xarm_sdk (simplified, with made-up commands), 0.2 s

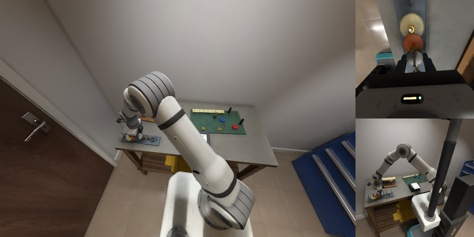R 376 474 53, 0 0 -100, 100 1 0, 43. Base. Head 8 51. Camera -1 160 746, 63 8 -77, 13 -99 0
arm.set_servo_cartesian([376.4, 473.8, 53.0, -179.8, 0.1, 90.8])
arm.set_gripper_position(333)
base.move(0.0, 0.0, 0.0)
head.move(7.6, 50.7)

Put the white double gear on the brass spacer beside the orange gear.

arm.set_servo_cartesian([376.4, 473.8, 51.7, -179.9, 0.1, 90.8])
arm.set_gripper_position(449)
head.move(7.5, 50.7)
